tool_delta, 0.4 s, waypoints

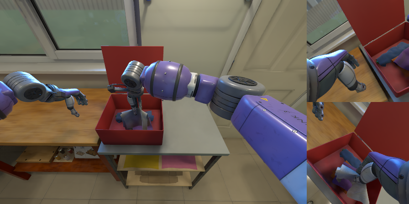R -89 405 385, 7 96 -26, -24 27 93, 0, tips 14 37 126, 20 53 126, 4 52 126, -12 46 120. L -341 387 387, 8 100 0, -1 0 -100, 60, tips 15 -10 124, 21 -85 126, 4 -84 125, -13 -85 121. Base. Head 0 42. Camera 1442, 0 67 74, 100 0 0

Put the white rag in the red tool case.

R497490538506498493499t502525490i500484494m501492496r500499500 L500500500t500500500i500500500m500500500r500500500 B500500500
